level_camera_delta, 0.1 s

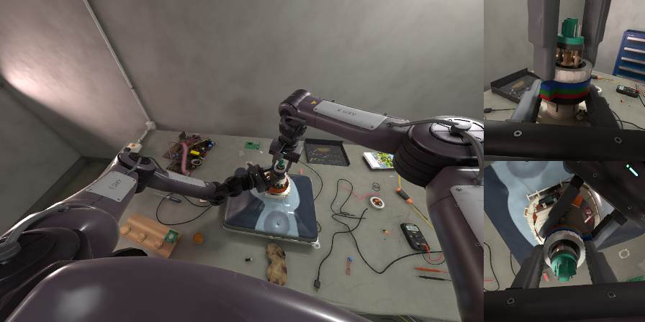R 160 529 410, 0 100 0, -90 0 45, 47. L 159 569 410, 93 3 37, 37 -1 -93, 49. Base. Head 15 50. Camera 914, 0 77 64, 100 0 0

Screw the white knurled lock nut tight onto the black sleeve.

R500500500500512500496 L500500500500500500492 B500500500
